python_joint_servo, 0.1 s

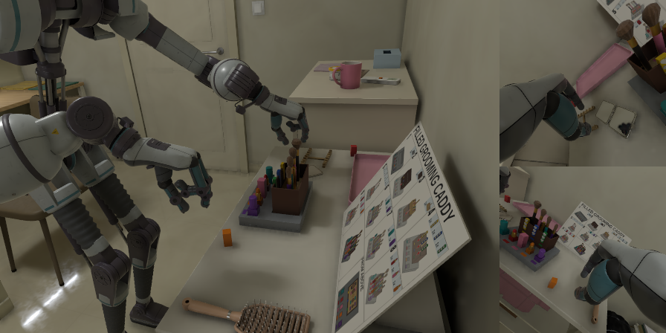R joints 11 53 -15 136 20 -62 38, 531 -253 154, 22 4 -97, 96 17 22, 13, tips 22 34 154, 23 82 154, 9 54 93. L joints 48 45 -52 119 4 -88 56, 649 229 115, 13 28 -95, -98 -10 -16, 20, tips 21 -29 154, 22 -86 155, 9 -54 92. Torso joints 518. Base. Camera 864 -794 528, -31 84 -44, 95 31 -7
right.servo_j([0.192, 0.917, -0.255, 2.377, 0.345, -1.078, 0.669])
right.gripper.move(0.013)
right.move_thumb(0.022, 0.034, 0.154)
right.move_index(0.023, 0.082, 0.154)
right.move_middle(0.009, 0.054, 0.093)
left.servo_j([0.835, 0.787, -0.912, 2.078, 0.067, -1.530, 0.981])
left.gripper.move(0.020)
left.move_thumb(0.021, -0.029, 0.154)
left.move_index(0.022, -0.086, 0.155)
left.move_middle(0.009, -0.054, 0.092)
torso.move(0.518)
base.move(0.000, 0.000, 0.000)

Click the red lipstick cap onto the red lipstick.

right.servo_j([0.194, 0.917, -0.255, 2.377, 0.345, -1.080, 0.668])
right.gripper.move(0.014)
right.move_thumb(0.022, 0.034, 0.153)
right.move_index(0.022, 0.083, 0.155)
right.move_middle(0.009, 0.054, 0.092)
left.servo_j([0.852, 0.828, -0.880, 1.998, 0.115, -1.427, 0.956])
left.move_index(0.022, -0.087, 0.155)
left.move_middle(0.009, -0.054, 0.093)
